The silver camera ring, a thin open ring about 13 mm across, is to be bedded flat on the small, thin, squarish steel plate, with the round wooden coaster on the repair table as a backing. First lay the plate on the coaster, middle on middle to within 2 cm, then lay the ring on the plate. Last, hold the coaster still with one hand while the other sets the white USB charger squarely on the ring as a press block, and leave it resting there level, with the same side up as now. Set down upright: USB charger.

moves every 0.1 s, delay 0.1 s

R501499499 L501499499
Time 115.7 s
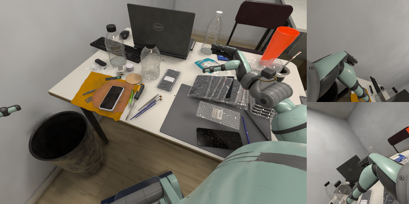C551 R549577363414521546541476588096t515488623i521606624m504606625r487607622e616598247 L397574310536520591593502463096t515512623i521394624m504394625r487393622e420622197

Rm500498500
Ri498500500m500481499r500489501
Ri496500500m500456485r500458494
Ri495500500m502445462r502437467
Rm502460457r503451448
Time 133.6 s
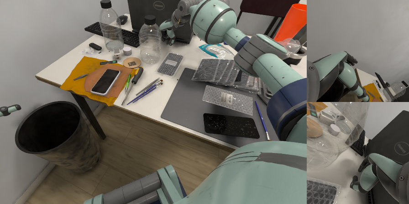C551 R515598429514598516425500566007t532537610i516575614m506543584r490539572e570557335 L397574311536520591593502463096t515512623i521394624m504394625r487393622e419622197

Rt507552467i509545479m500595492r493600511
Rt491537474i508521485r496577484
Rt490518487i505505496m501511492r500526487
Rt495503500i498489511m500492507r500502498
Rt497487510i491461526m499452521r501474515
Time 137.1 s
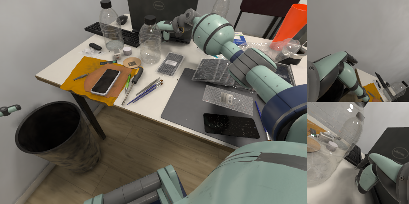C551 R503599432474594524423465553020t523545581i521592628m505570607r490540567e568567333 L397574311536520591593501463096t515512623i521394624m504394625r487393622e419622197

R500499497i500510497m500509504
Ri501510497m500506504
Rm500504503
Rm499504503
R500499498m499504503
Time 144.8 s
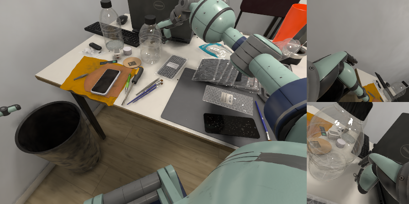C551 R508597422500600500421500562045t523546581i521606624m504607626r490540567e568557336 L397574311536520591593501463096t515512623i521394624m504394625r487393622e420622197

R500499498
hold
hold
Rt500500508i499500500m500493500
Rt497492529i497500500m500470495
Rt494466542i495500500m501447475
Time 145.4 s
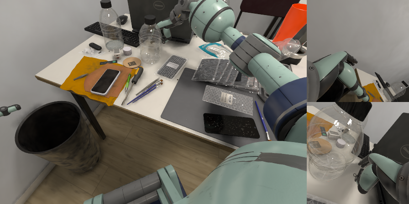C551 R508597422500600500421500562044t523546583i521606624m504605626r490540567e567557336 L397574311536520591593502463096t515512623i521394624m504394625r487393622e419622197

Rt493448532i495500500m502449459
Rt496455513m502471458
Rt498475500
Rt499489498
Rm500500496
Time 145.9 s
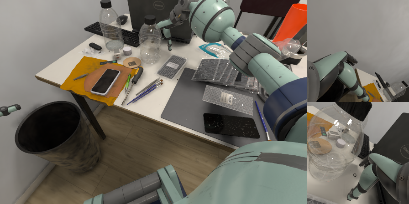C551 R508597422500600500421500562066t516493624i515604624m506544578r490540567e567557336 L397574311536520591593502463096t515512623i521394624m504394625r487393622e419622197

Rt500501500i500499500m500500498
R499492501500499500500t500507501i500496501
R496481506500497500500t500510501i500494501
R494484506500496500500t500511501i500494500
R494500501t500509498i500494499
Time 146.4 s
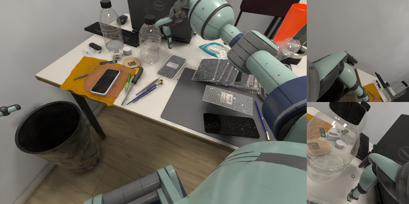C551 R507594424500600499420500560059t515496624i515596627m506544575r490540567e564555337 L397574311536520591593502463096t515512623i521394624m504394625r487393622e419622197

R497510498500499500500t500510492
R500508497501499500500t500510486i500499497
R500502497t501510485i500497493
Rt501509490i500494489
Rt501509495i500492486
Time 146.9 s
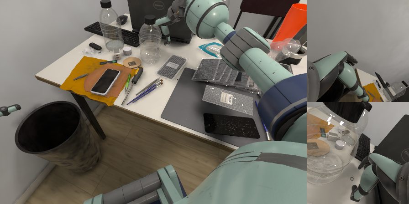C551 R505596425500600500418500557038t516513612i515588624m506544575r490540567e560554337 L397574311536520591593501463096t515512623i521394624m504394625r487393622e419622197

R501499496t501510498i501492488
Rt501511499i501491493
Ri501490497
Ri501490500
Rt500499500i500499500r500500499
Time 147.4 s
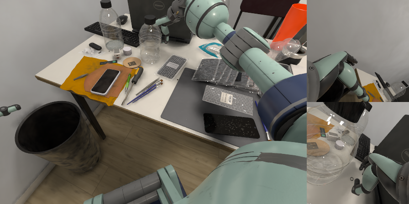C551 R505596425500600500418500557015t517528607i517573608m506544575r490541567e560554338 L397574311536520591593502463096t515512623i521394624m504394625r487393622e419622197

Rt500500498i501494497m500500498r500500498
Rt499494500i500497500m500500499r500499500
Rt500499500i500496501m500500501
Rt500501501i500500501m500500501r500500501
Rt501510497i501493496m500500499r500501498
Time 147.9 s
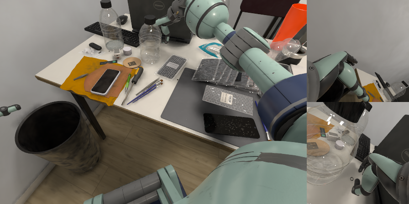C551 R505596425500600500418500557013t517526606i517566608m506544574r490540566e560554338 L397574311536520591593502463096t515512623i521394624m504394625r487393622e419622197

R501501496t502516494i503486493m500500497r500500497
R498510495t500499500i500501501m500500501r500500501
R497519494t500500501i500500502m499500500r500500501
R497520495t499492504i498507504m500500502r500500502
R499515496500501501500
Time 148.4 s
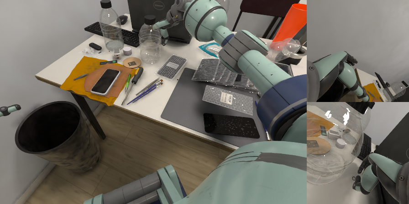C551 R504600425500600500418500557003t518534605i519561606m506543573r490540566e559557337 L397574311536520591593502463096t515512623i521394624m504394625r487393622e419622197

R500510495t500496501
R501507495
Ri500501500
hold
hold
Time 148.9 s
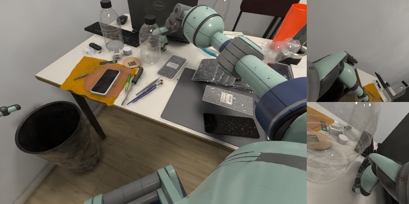C551 R504606425499600500419500558008t518530606i518563607m506543574r490540566e559559337 L397574311536520591593502463096t515512623i521394624m504394625r487393622e419622197

R501501496
R501502496
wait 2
R501501496t500501501i500499501
Rt500505501i500496501
R501500496
Rt500504500i500495500
R501501496i501495500
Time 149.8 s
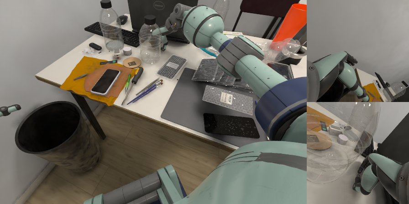C551 R504606425499600500419500558003t518534607i518560608m506543574r490540566e558559337 L397574311536520591593502463096t515512623i521394624m504394625r487393622e419622197

Rt500501500i501495500
Rt500498500i500499500
Rt500501498i500498498m500500499r500500498
Rt500502498i500498498m500500497r500500497
R502497496t501504498i501497499r500500497
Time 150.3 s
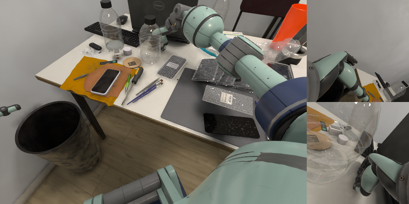C551 R504606425499600500419500558002t517534606i519557607m506543574r490540565e558559337 L397574311536520591593502463096t515512623i521394624m504394625r487393622e419622197

R502493496m500500497r500500497
R501489496m500500497r500500497
R500487496i500496499m500500497r500500497
R501486496
R501486496i500496498m500500497r500501498
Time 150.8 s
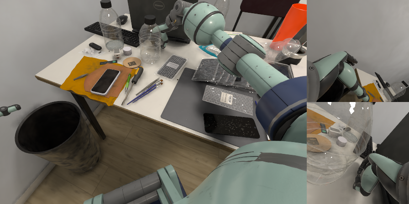C551 R504602425499600499419500558001t518534606i519557608m506544569r490540560e559558337 L397574311536520591593502463096t515512623i521394624m504394625r487393622e419622197

R501490497
hold
R500498496m500501498r500501498
hold
R501497497501500500500
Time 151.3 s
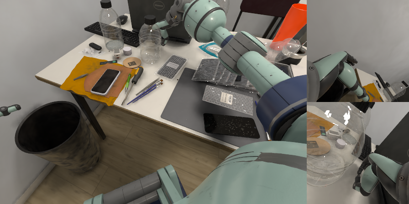C551 R504599425499600499419500558002t518534606i518557608m507544565r490542558e559557337 L397574311536520591593502463096t515512623i521394624m504394625r487393622e419622197

R499489501503501501500
R496477506506503503500
R490466510511505505500e491487504
R484459511514506506500
R476455509514507507500
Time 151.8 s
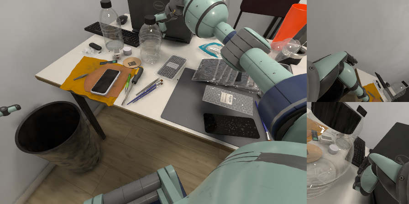C551 R500590429495599511422490561002t518534606i518557608m507545565r490542557e560554337 L397574311536520591593502463096t515512623i521394624m504394625r487393622e419622197

R469456504513507507500
R462460495511507507500
R459467486509507506500
R458477475506507505500
R459488466503507504500
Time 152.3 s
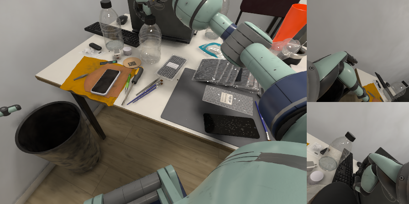C551 R482570430487594531432469567002t518534606i518557608m507545565r490542557e559551338 L397574311536520591593502463096t515512623i521394624m504394625r487393622e419622197

R464502459499508503500
R471514455495508501500t499503499i501495497r500501500e488511499
R480525454492508500500e490512499
R488530456490507499500
R497536459487507497500
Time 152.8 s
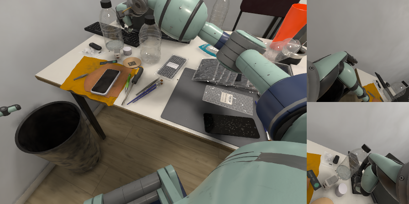C551 R467575408489596527444471577002t517534607i519557607m507545565r490543557e558556338 L397574311536520591593501463096t515512623i521394624m504394625r487393622e419622197

R503540463485508496500
R507540470485508495500
R509536476486507495500
R509527484490505496500
R508519490494503497500
